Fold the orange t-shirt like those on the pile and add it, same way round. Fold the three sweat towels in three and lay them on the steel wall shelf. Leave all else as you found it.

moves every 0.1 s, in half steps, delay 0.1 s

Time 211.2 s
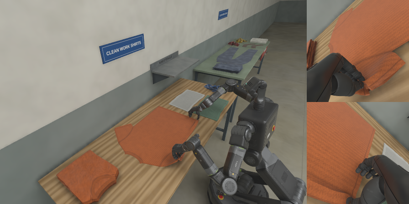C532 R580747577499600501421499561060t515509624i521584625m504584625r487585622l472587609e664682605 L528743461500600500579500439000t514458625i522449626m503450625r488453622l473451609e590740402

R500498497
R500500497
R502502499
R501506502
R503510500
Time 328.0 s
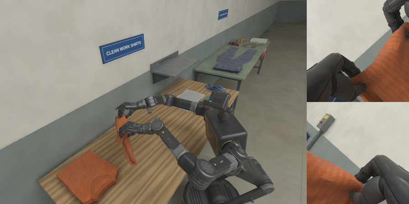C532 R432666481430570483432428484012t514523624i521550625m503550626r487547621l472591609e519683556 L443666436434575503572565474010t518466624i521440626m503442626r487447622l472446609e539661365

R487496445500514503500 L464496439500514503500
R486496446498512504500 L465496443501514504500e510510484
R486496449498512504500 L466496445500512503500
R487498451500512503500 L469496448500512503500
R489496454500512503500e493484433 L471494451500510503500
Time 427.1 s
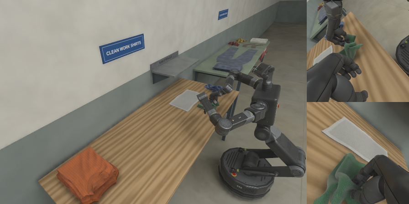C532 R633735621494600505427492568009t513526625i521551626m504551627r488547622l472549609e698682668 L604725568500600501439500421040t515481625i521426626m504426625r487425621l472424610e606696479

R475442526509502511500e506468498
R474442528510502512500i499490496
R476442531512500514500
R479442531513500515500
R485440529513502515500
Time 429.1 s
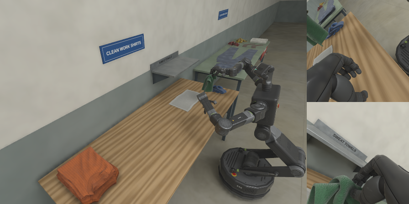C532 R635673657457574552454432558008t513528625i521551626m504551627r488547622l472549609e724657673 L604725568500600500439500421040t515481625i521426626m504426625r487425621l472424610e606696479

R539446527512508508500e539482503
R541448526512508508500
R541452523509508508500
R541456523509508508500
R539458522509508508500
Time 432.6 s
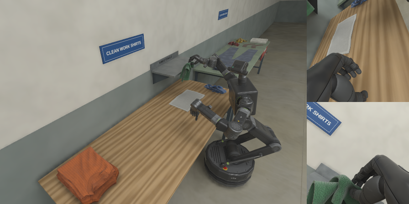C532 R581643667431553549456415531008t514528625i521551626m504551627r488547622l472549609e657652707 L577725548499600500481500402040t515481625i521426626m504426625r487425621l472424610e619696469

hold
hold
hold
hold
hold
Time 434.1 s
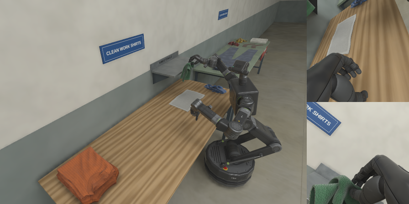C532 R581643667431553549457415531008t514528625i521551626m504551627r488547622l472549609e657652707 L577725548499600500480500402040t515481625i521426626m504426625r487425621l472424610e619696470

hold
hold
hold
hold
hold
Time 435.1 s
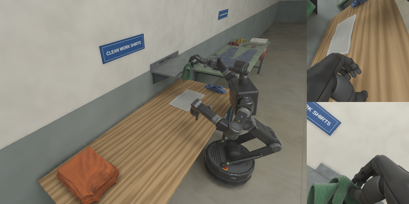C532 R581643667431553549457415531008t514528625i521551626m504551627r488547622l472549609e657652707 L577725548499600500480500402040t515481625i521426626m504426625r487425621l472424610e619696470

hold
hold
hold
hold
hold
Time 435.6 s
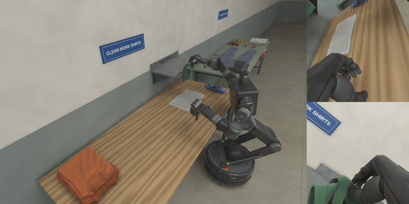C532 R581643667431553549457415531008t514528625i521551626m504551627r488547622l472549609e657652707 L577725548499600500480500402040t515481625i521426626m504426625r487425621l472424610e619696470

hold
hold
hold
hold
hold
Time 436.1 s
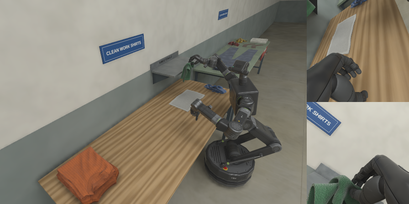C532 R581643667431553549457415531008t514528625i521551626m504551627r488547622l472549609e657652707 L577725548499600500480500402040t515481625i521426626m504426625r487425621l472424610e619696470

hold
R500480503
R495462504t502517496
R491448505500498500500t502518496i499489496
R485444507
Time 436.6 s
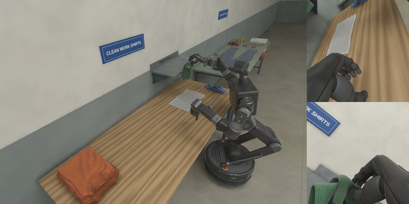C532 R580640667431553549456415531007t514528625i521551626m504551627r488547622l472549609e657651707 L577725548499600500480500402040t515481625i521426626m504426625r487425621l472424610e619696470

R479440510501496502500m501494497
R476444512t502518495m501493497e501484489
R472452516500496503500i500488496
R466462519500496503500
R456474522501496502500
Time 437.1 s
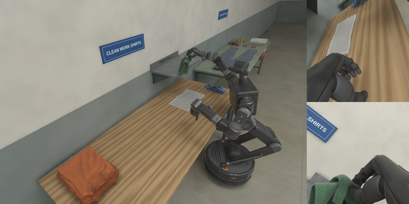C532 R574626670430553547456415530007t515529625i521551626m504551627r488547622l472549609e657648704 L577725548499600500480500402040t515481625i521426626m504426625r487425621l472424610e619696470

R447482527500494500500
R438486535500494500500t501519495m500493496e486510499
R432486540500494503500e485510497
R426488542500494503500e479510494
R423492545501494502500e475512492
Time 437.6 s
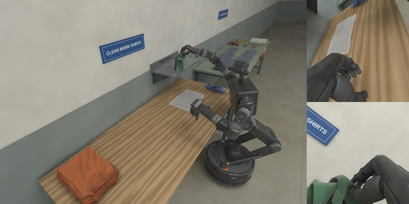C532 R561622676428554544454416528007t515529625i523551626m504551627r488547622l472549609e653650703 L577725548499600500480500402040t515481625i521426626m504426625r487425621l472424610e619696470

R425494545501494502500m500493497e474512491
R428498545e471512488
R433500544500496503500e473510486
R436504542
R437506543500498500500
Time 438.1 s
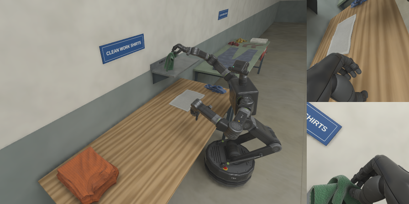C532 R539621689426553541454415526007t515529625i523551626m503550627r488547622l472549609e647652701 L577725548499600500480500402040t515481625i521426626m504426625r487425621l472424610e619696470

R439508539500498500500
R445510537501498502500
R449512536501498502500
R455512533
R459512532500498503500
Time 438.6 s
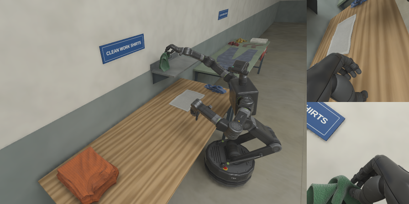C532 R523624699425553540453415525006t515529625i523551626m503550627r488547622l472549609e638655695 L577725548499600500480500402040t515481625i521426626m504426625r487425621l472424610e619696469

R465510527
R471508522
R485502513500500500500e487496482
hold
L503498500
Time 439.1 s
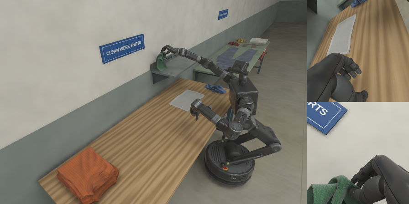C532 R514627706425553539453415524006t515529625i523551626m503550627r488547622l472549609e632657690 L577725548499600500480500402040t515481625i521426626m504426625r487425621l472424610e619696469

hold
hold
hold
hold
hold
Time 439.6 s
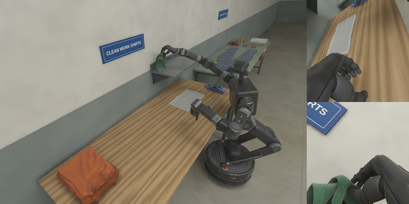C532 R514627706425553539453415525006t515529625i523551626m503550627r488547622l472549609e633657690 L577725548499600500480500402040t515481625i521426626m504426625r487425621l472424610e619696469

hold
hold
hold
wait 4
R503492503503500503500
R504486505502502506500
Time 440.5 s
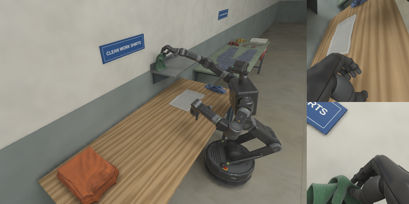C532 R514627706425553539453415525006t515529625i523551626m503550627r488547622l472549609e633657690 L577725548499600500480500402040t515481625i521426626m504426625r487425621l472424610e619696469

R504482507505502509500
R504478507506502510500
R503476510506504510500
R503474510506504513500m501493496
R505472512507504515500
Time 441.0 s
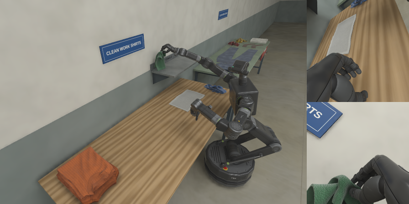C532 R514622708422546543460411522006t515529625i523551626m503550627r488547622l472549609e632657690 L577725548499600500480500402040t515481625i521426626m504426625r487425621l472424610e619696469

R505472512507504515500
R503474510508504512500
R504478507506504510500
R502482506505504509500
R502484506504502507500
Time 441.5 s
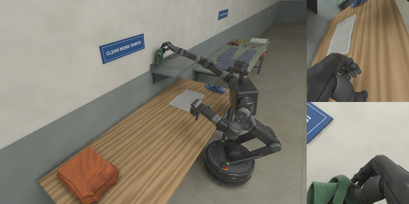C532 R514615711419534548470406517006t515529625i523551626m503550627r488547622l472549609e631657689 L577725548499600500480500402040t515481625i521426626m504426625r487425621l472424610e619696469

R504490505
Rt501519495
hold
hold
hold
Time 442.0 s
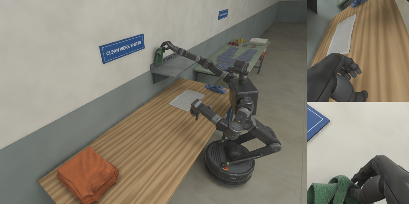C532 R514614711419531549473405516006t515530625i523551626m503550627r488547622l472549609e631657688 L577725548499600500480500402040t515481625i521426626m504426625r487425621l472424610e619696469

hold
hold
R506496500
hold
hold
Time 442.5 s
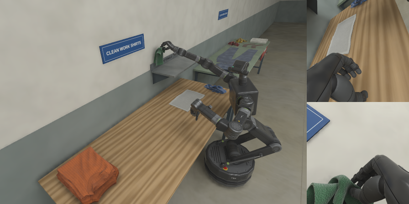C532 R514614711419531549473405516006t515530625i523552626m503550627r488547622l472549609e631657688 L577725548499600500480500402040t515481625i521426626m504426625r487425621l472424610e619696469

hold
hold
hold
hold
hold
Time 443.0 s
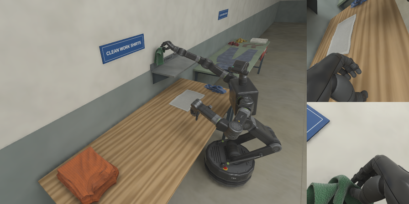C532 R514613711419531549473405516006t515530625i523552626m503550627r488547622l472549609e631657688 L577725548499600500480500402040t515481625i521426626m504426625r487425621l472424610e619696469

hold
hold
hold
hold
hold
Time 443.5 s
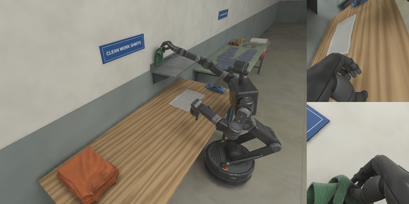C532 R514613711419531549473405516006t515530625i523552626m503550627r488547622l472549609e631657688 L577725548499600500480500402040t515481625i521426626m504426625r487425621l472424610e619696469

hold
hold
hold
hold
hold
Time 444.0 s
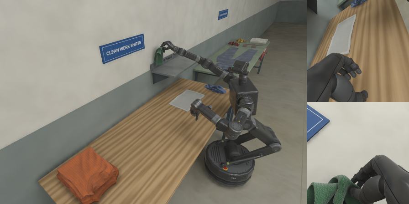C532 R514613711419531549473405516006t515530625i523552626m503550627r488547622l472549609e631657688 L577725548499600500480500402040t515481625i521426626m504426625r487425621l472424610e619696469

hold
hold
hold
hold
hold
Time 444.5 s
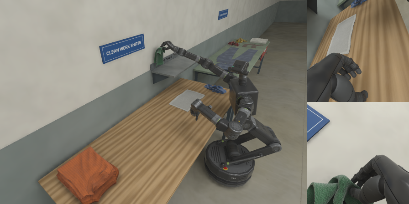C532 R514613711419531549473405516006t515530625i523552626m503550627r488547622l472549609e631657688 L577725548499600500480500402040t515481625i521426626m504426625r487425621l472424610e619696469

hold
hold
R501512502
R500526503500502500500
R500534506499504498500
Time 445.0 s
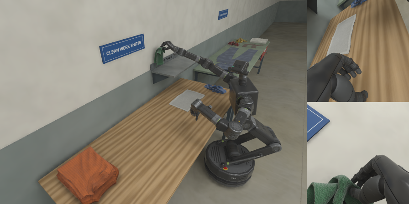C532 R514613711419531549473405516006t515530625i523552626m503550627r488547622l472549609e631658689 L577725548499600500480500402040t515481625i521426626m504426625r487425621l472424610e619696469

R501532502497502497500e503508510
R504528499496502495500
R509520498496500495500
R515514490495500491500
R524512485494500490500
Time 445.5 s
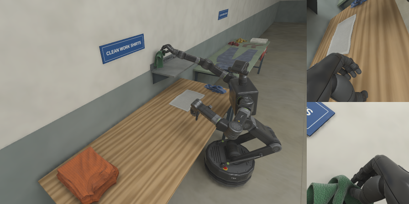C532 R514622712421534550471406519006t515530625i523551626m503550627r488547622l472549609e632660692 L577725548499600500480500402040t515481625i521426626m504426625r487425621l472424610e619696469

R530508480492500488500
R533508477491500487500
R533510477491500484500
R530514480491500484500
R528516481490502485500
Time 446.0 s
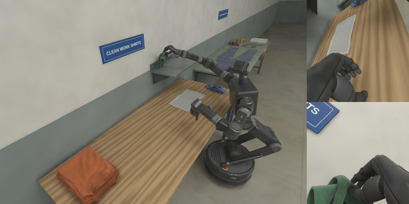C532 R520626707425546547462411525006t515529626i523551626m503550627r488547621l472549609e637659696 L577725548499600500480500402040t515481625i521426626m504426625r487425621l472424610e619696469

R528518481489502483500
R528520481490502482500e513486502
R528520481490502482500
R528520481487504482500
R527522482486504480500
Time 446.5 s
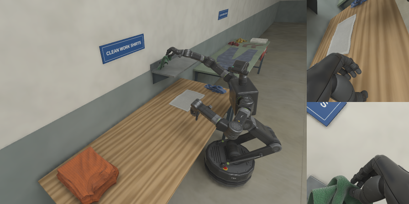C532 R528633701434561543449421534006t515529626i523550626m503550626r488547621l472549609e640656698 L577725548499600500480500402040t515481625i521426626m504426625r487425621l472424610e619696469

R524524482486502480500
R523526483489502481500
R524526485489504481500t502520494
R522526486486504480500
R522526486486502480500
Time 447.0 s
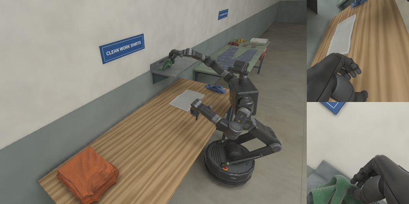C532 R534640696447576537438435544006t514529626i523550626m503549626r488547621l472549609e640655697 L577725548499600500480500402040t515481625i521426626m504426625r487425621l472424610e619696469

R521528487486502480500
R521528487487504482500
R518528487487504482500
R517528489487502482500
R516526491487502482500
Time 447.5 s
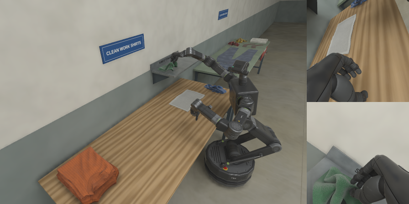C532 R539648692461588529430452552005t514529626i523550626m503549626r488547621l472549609e639655696 L577725548499600500480500402040t515481625i521426626m504426625r487425621l472424610e619696469

R516526491487502482500
R515526493489502483500e496496493
R512526492487502485500
R513524494488504486500
R510522494490502485500
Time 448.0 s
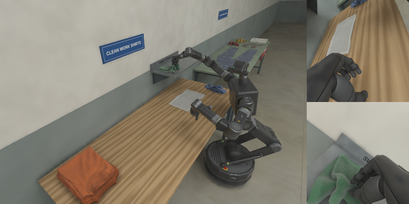C532 R543656689476595519425469558005t514529626i523549625m503549626r488547621l472549609e638654695 L577725548499600500480500402040t515481625i521426626m504426625r487425621l472424610e619696469

R510522494490502485500
R509520495490502488500
R510520497490502488500
R507518499491502489500
R507518499492502491500
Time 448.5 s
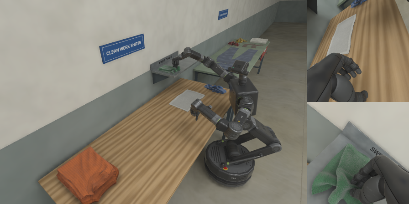C532 R545662687486598511423482561005t514529626i522549625m503549626r488547621l472549609e636655693 L577725548499600500480500402040t515481625i521426626m504426625r487425621l472424610e619696469

R506516498494502492500
R506512498494502492500
R504508499
hold
hold
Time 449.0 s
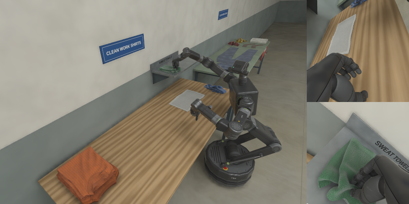C532 R547666686494600505423492564005t514529626i522549625m503549626r488546621l472549609e635656692 L577725548499600500480500402040t515481625i521426626m504426625r487425621l472424610e619696469

hold
R503496500499500498500
R503490500497500497500
R504486502497500497500
R506482500496500495500
R506480498496500495500
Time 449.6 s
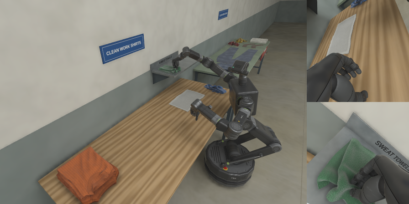C532 R547664686496600503423495564005t514529626i522549625m503549626r488546621l472549609e634655691 L577725548499600500480500402040t515481625i521426626m504426625r487425621l472424610e619696470

R506478498496500495500
R504476499496500495500
R504474499496500495500
R507474499495500494500
R509474498494500492500
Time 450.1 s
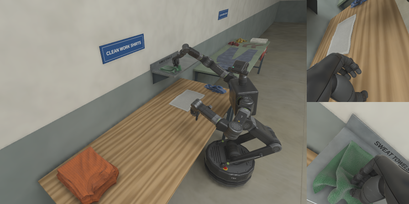C532 R548659686501600499423501564005t514529626i522549625m503549626r488546621l472549609e632652686 L577725548499600500480500402040t515481625i521426626m504426625r487425621l472424610e619696469

R509478498495500494500
R506484498496500495500
R501498502
R497508505
R495516510
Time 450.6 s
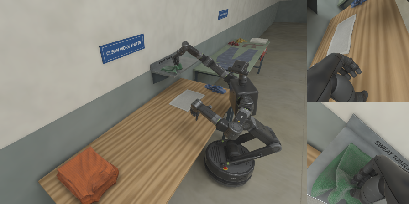C532 R548656685505600496423507563005t514529626i522549625m503549626r488546621l472549609e631649680 L577725548499600500480500402040t515481625i521426626m504426625r487425621l472424610e619696469

R492518509
R491518511501500502500
R489514512
R489512512503500503500
R491514511503500503500
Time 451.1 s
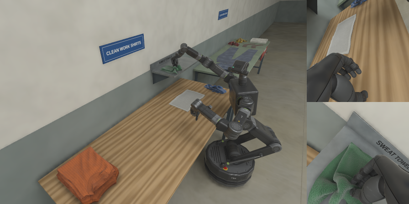C532 R545660688504600497423506563004t514529626i522549625m503549626r488546621l472549609e630652681 L577725548499600500480500402040t515481625i521426626m504426625r487425621l472424610e619696469

R492516509503500503500
R494514508503500503500
R495514507503500503500e503504510
R495516507503500503500
R497516505
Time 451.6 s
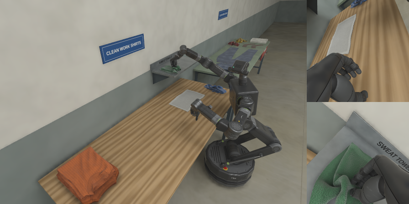C532 R543664689502600499423502563004t514529625i522549625m503549626r488546621l472549609e630654683 L577725548499600500480500402040t515481625i521426626m504426625r487425621l472424610e619696469

R497520505501500502500
R495520504
R495518504
hold
R498514501
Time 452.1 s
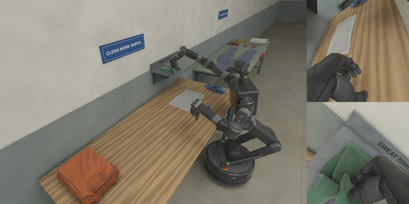C532 R542666690500600500423500563004t514530625i522550625m503550626r488547621l472549609e630655685 L578725548499600500480500402040t515481625i521426626m504426625r487425621l472424610e619696470

hold
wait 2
R502504499503500503500
R506492498506500508500
R507482496508500509500
R510474497508498512500
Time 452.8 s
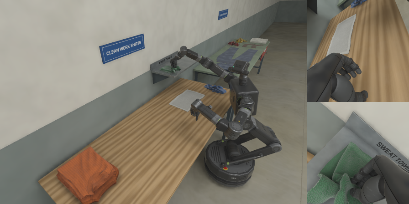C532 R543665690498600502423498563004t514530625i522550625m503550626r488547621l472549609e631655686 L577725548499600500480500402040t515481625i521426626m504426625r487425621l472424610e619696470

R513466494508498512500
R515460495509498513500
R512458495512500514500
R507462496513498515500
R504462499513498518500
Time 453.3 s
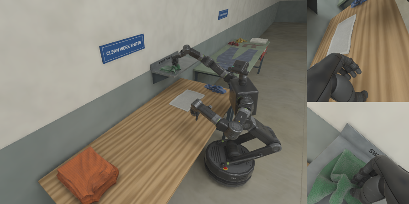C532 R544657689488599510423484562004t514530625i523550626m503550626r488547621l472549609e635652689 L577725548499600500480500402040t515481625i521426626m504426625r487425621l472424610e619696469

R501462504514498520500
R497464508514498520500
R491464511515498521500e515494508
R486466515518498524500
R483466517519498526500
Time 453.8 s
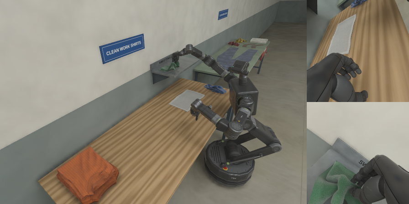C532 R543648690473594521426466558004t514531625i523550626m503550627r488547621l472549609e638651692 L577725548499600500480500402040t515481625i521426626m504426625r487425621l472424610e619696469

R480466520518498524500
R478466521518498524500
R480464520518498527500
R482464518518498527500
R484460519519498526500
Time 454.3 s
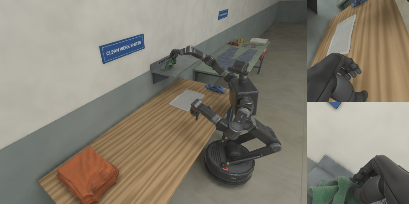C532 R536638695452580536436440548004t515532625i523551626m503550627r488547621l472549609e640652694 L577725548499600500480500402040t515481625i521426626m504426625r487425621l472424610e619696469

R483456517518496524500
R486454517516496525500
R486454517516498525500e503502503
R484458519515498524500
R483462520514498522500
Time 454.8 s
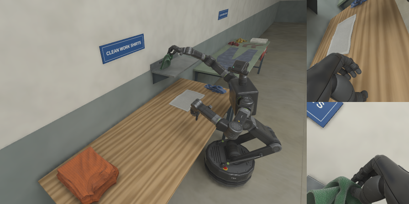C532 R531627700435561546450421535003t515532625i523552626m503550627r488547621l472549609e640653696 L577725548499600500480500402040t515481625i521426626m504426625r487425621l472424610e619696469

R483472523514498520500
R480478523513498518500
R478484527511500517500
R474488528510500515500
R472492529508500512500
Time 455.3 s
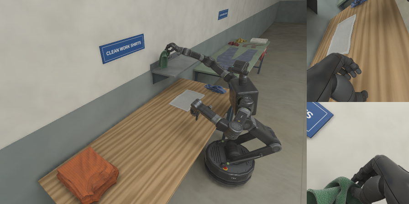C532 R525619706426544551464410525003t515532625i523552626m503550627r488547621l472549609e638655695 L577725548499600500480500402040t515481625i521426626m504426625r487425621l472424610e619696469

R469494532506498510500
R470494533506500510500
R472496532505500509500
R475496526504500507500
R478498524504500507500
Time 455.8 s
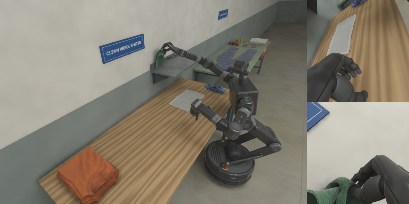C532 R516618714422534553472406519003t515533625i523552626m503550627r488547621l472549609e632658691 L577725548499600500480500402040t515481625i521426626m504426625r487425621l472424610e619696469

R489498515
hold
hold
hold
R503498500
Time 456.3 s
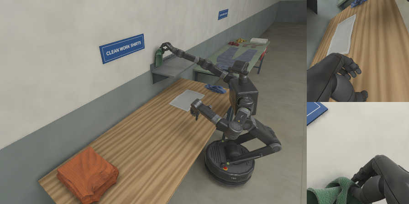C532 R513618718421531554475405517003t515533625i523552626m503550627r488547621l472549609e629659688 L577725548499600500480500402040t515481625i521426626m504426625r487425621l472424610e619696469

hold
hold
hold
hold
hold
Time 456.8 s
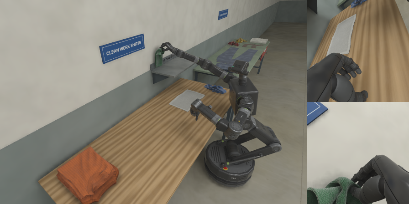C532 R513618718421531554475405517003t515533625i523552626m503550627r488547621l472549609e629659687 L577725548499600500480500402040t515481625i521426626m504426625r487425621l472424610e619696469

hold
hold
hold
hold
hold
